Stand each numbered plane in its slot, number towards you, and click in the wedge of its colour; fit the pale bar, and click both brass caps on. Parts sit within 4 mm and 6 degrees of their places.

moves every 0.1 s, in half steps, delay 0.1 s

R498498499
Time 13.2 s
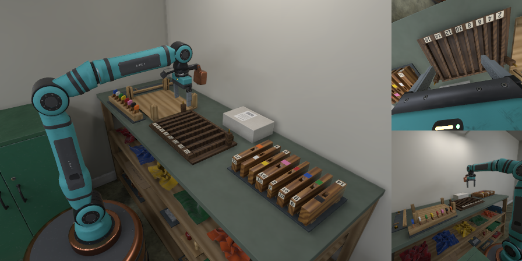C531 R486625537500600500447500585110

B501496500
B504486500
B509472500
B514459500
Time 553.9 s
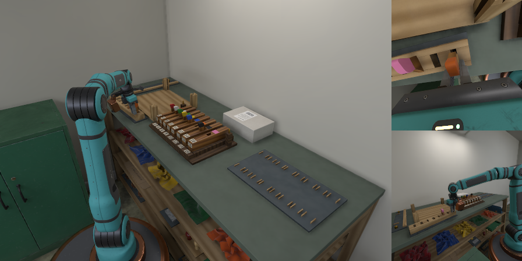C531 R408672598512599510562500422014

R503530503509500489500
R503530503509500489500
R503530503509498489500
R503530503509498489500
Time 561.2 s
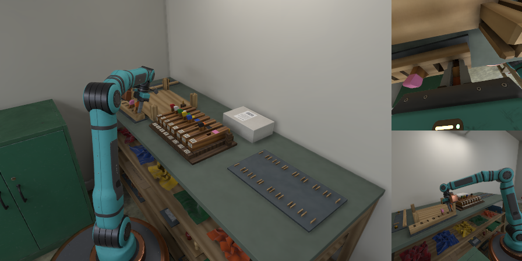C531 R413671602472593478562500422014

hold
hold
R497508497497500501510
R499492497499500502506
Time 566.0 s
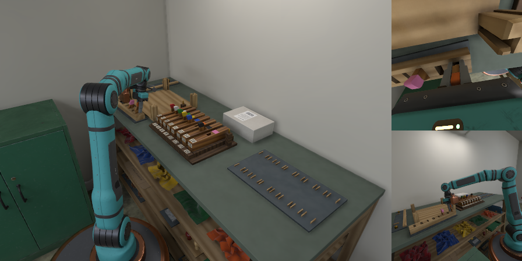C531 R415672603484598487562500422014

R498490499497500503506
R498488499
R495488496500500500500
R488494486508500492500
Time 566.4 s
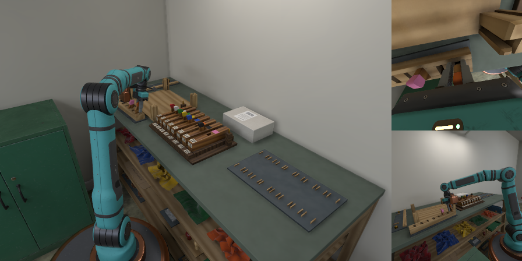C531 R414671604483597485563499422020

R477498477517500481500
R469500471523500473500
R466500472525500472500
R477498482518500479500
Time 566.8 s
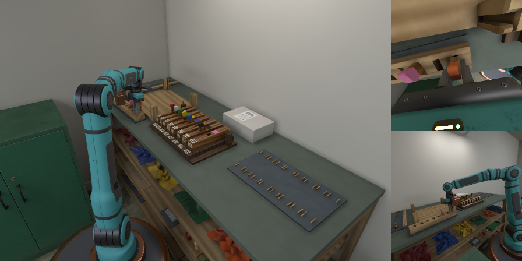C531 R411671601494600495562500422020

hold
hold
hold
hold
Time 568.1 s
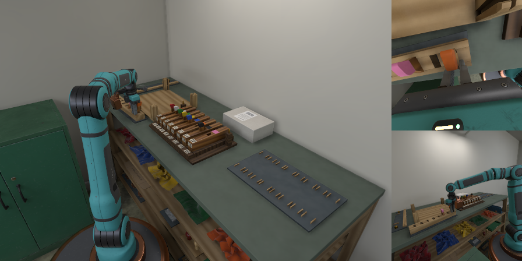C531 R409672599502600502562500422014

R500530500506500492500
R502530501507500490500
R502530501508500491500
R502528501508500491500
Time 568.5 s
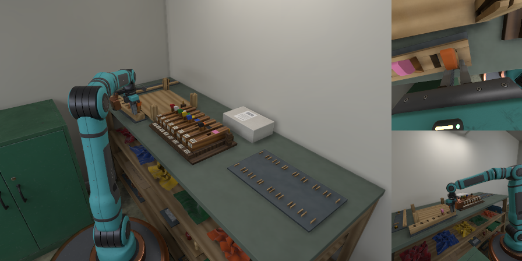C531 R409672599505600504562500422014

R502528501508500491500
R502528501507500490500
R502528501507500490500
R502528501507500490500
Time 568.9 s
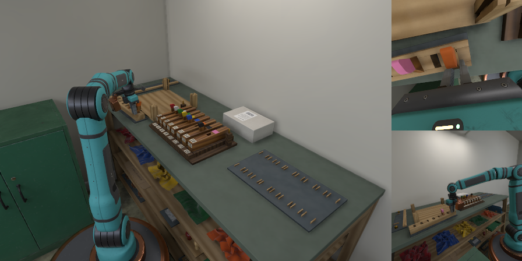C531 R409672599509599507562500422014

R501528503508500491500
R502528501508500491500
R503528503508500491500
R504528502507500490500
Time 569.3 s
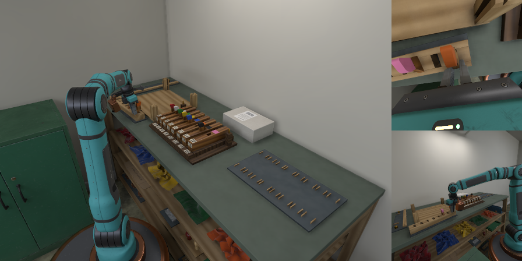C531 R409672599512599510562500422014

R503528503507500490500
R503528503507500490500
R503528503508500491500
R503528503508500491500
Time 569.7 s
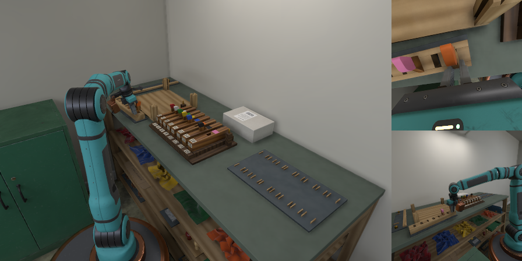C531 R409672599516598513562500422014

hold
hold
hold
R502510501502498496510
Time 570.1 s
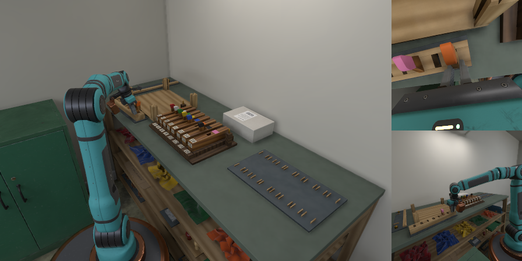C531 R409672599519597516562500422014

R500492500501498498506
R500488500
R503490499500500500500
R509494504494500508500
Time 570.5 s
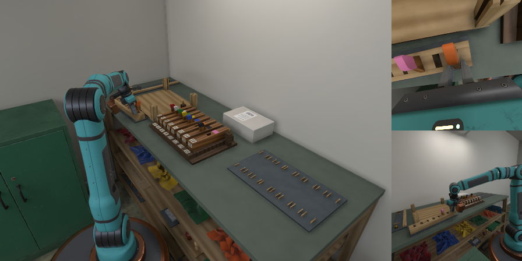C531 R409671599520597516563500422020

R521500513485500520500
R530504521477500529500
R530504521476500531500
R520500515482500523500
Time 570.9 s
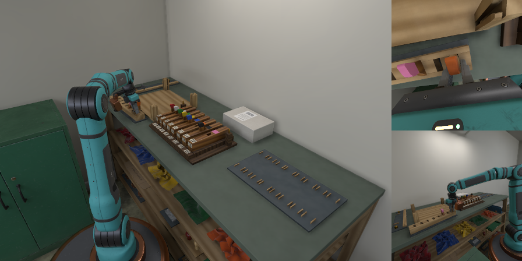C531 R412671601510599508563500422020

hold
hold
hold
R499496497
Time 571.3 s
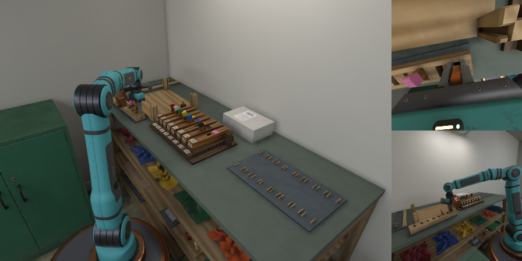C531 R415672604500600500563500422020

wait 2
R500480496
R498464495503500499500
R497450492
R495450491503500499500
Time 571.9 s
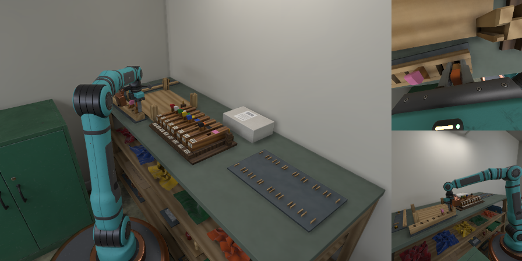C531 R415669604501600500563500422020

R496464494
hold
hold
hold
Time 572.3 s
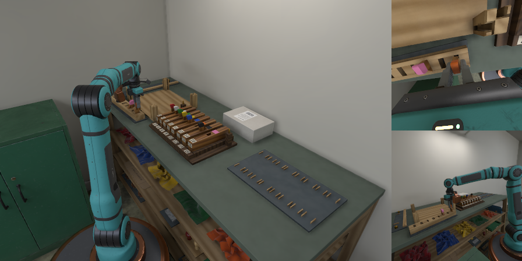C531 R414663603501600502563501422020

R499498497502502501480
hold
hold
R501498498500500500500
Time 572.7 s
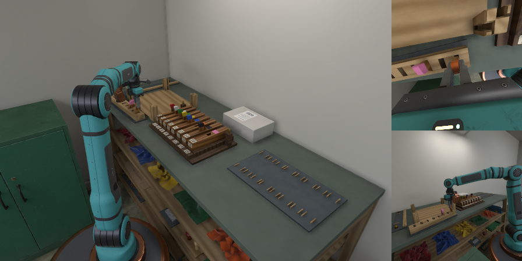C531 R414663603501600502562501422014

R499492497
R499484497
R498480499494500493500
R495480502483500484500
R493486506477500482500
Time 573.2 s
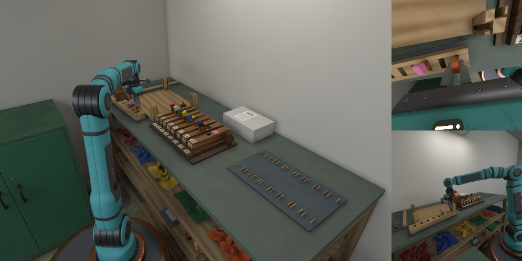C531 R414661603503600500562498422014

hold
R498496499498500499500
R504496491515500511500
R508496486528500521500
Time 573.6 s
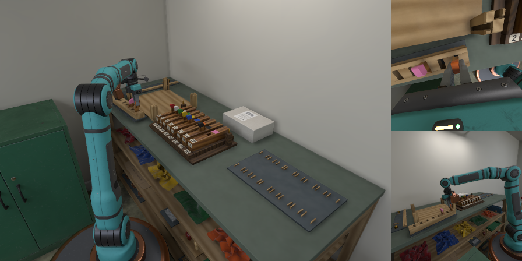C531 R413661604508599494562490422014

R510494482534500528500
R508492486533500525500
hold
R498488499505500504500
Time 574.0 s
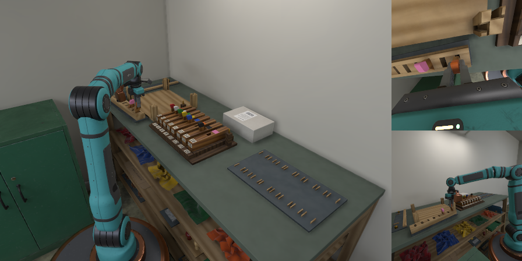C531 R415661602495599510562511422015

R493490506487500490500
R490490509474500480500
R488494512468500473500
R490496509471500477500
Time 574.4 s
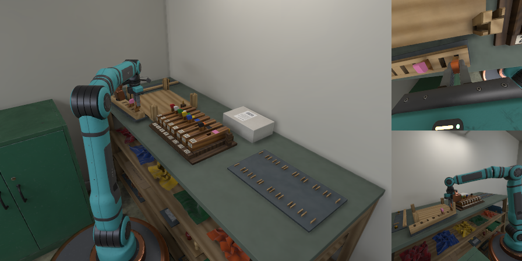C531 R414660603501600502562500422014

hold
R499496497496500498500
R505496489514500513500
R508496486527500523500
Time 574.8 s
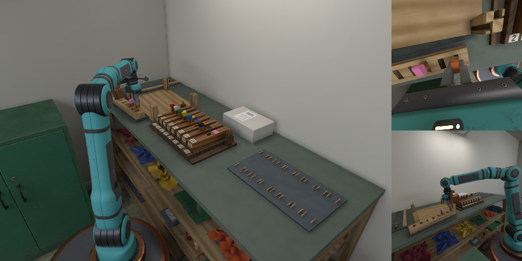C531 R413660604508599493562490422014

R510494482536500528500
R508492486531500524500
R506492492522500516500
R500492500506500502500
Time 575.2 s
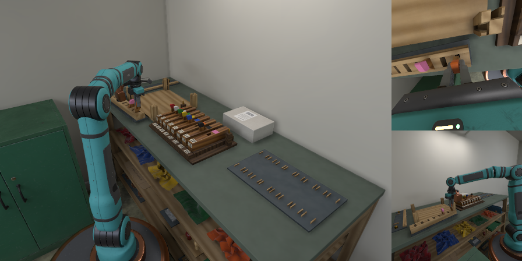C531 R415660602495599510562511422015

R493494506487500490500
R490494509474500480500
R488496512467502475500
R490496509471502477500
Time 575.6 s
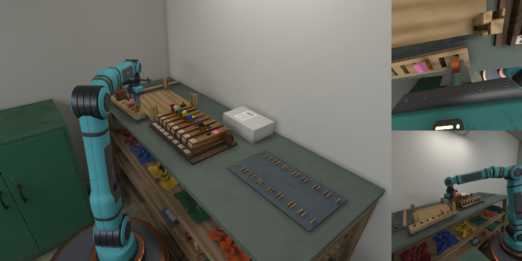C531 R414660603501600502563501422014

hold
R499496497499500497500
R505496489515500511500
R509494484528500521500
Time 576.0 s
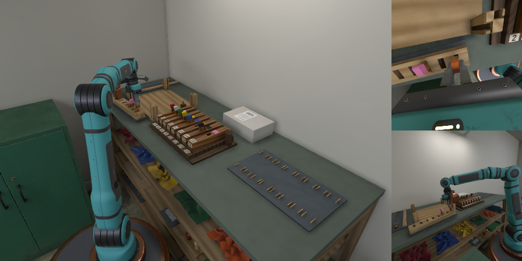C531 R413660604507600494562491422014

R510494482536500528500
R508492486533500525500
hold
R498492499503500503500
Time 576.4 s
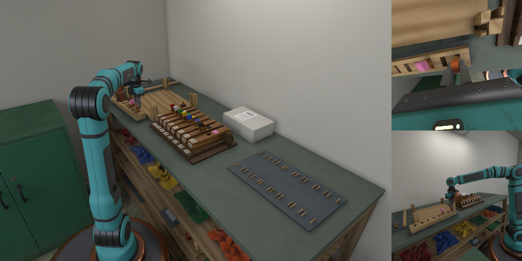C531 R415660602494599511562512422015

R493494506487500490500
R490494509474500480500
R488496512468500473500
R490496509471500477500
